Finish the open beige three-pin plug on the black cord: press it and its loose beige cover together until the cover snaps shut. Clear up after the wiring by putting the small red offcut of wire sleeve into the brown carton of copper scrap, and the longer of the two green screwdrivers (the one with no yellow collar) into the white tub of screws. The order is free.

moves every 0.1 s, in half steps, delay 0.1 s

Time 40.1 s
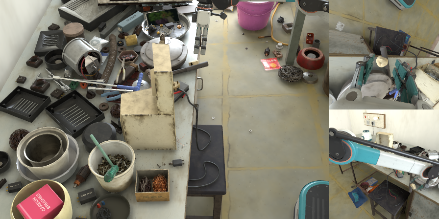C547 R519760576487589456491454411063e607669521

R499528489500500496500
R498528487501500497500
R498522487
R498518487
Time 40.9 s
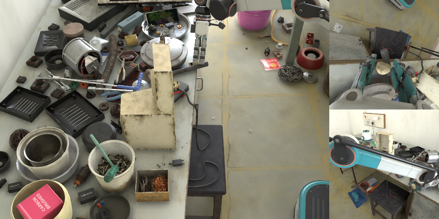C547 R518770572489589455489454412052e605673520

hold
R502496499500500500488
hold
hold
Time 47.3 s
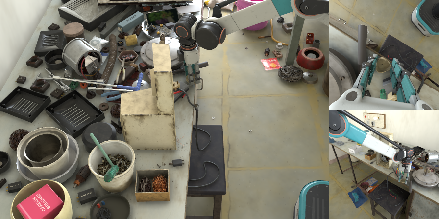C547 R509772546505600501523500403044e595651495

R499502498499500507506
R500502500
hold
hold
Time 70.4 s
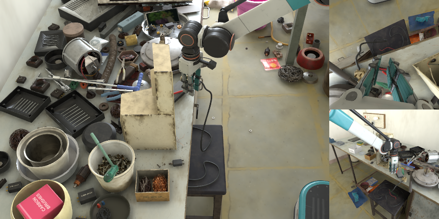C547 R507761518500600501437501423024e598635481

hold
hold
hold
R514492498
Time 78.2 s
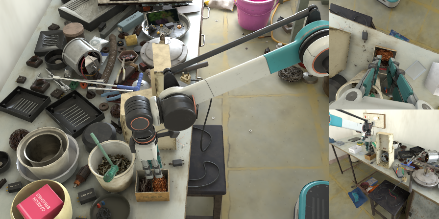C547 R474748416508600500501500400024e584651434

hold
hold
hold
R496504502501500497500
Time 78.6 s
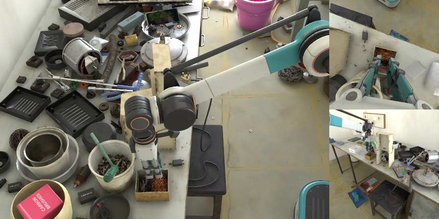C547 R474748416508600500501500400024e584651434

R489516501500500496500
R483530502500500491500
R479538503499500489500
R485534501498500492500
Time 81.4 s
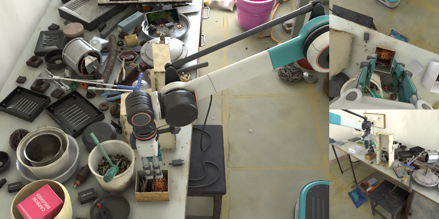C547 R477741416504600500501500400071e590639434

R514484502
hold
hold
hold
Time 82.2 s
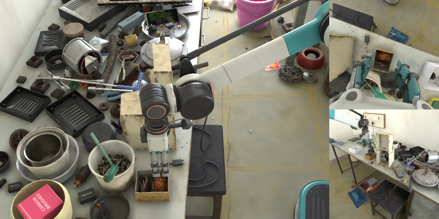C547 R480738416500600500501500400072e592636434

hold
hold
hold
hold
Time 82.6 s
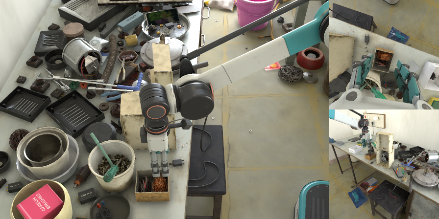C547 R480738416501600500501500400072e592636434

hold
hold
hold
hold
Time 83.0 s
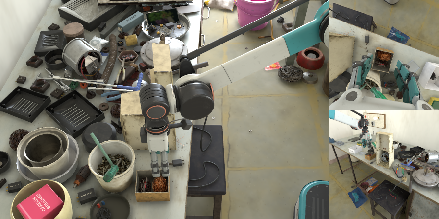C547 R480738416501600500501500400072e592636434

hold
hold
hold
hold
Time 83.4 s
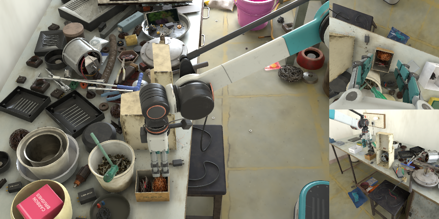C547 R480738416501600500501500400072e592636434

hold
hold
hold
hold
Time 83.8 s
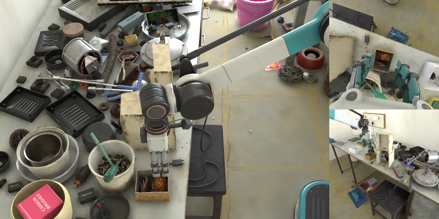C547 R480738416501600500501500400072e592636434

done
